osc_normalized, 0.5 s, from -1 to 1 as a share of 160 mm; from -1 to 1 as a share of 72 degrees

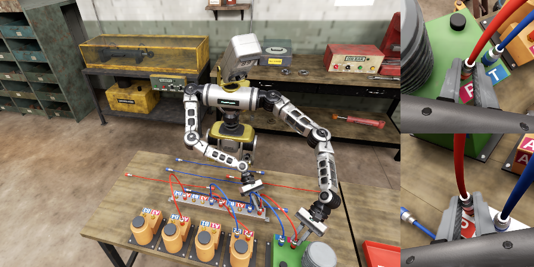R 477 234 883, 59 53 -62, 67 -74 0, 16. L 627 387 935, 57 -45 -69, -62 -79 1, 16. Base. Camera 1146 199 1838, -74 -27 -62, -29 95 -6

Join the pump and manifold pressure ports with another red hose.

[-0.009, -0.013, -0.213, -0.023, 0.029, 0.001, 1.00, -0.014, 0.010, -0.215, 0.029, 0.029, 0.004, 1.00, 0.000, 0.000, 0.000]
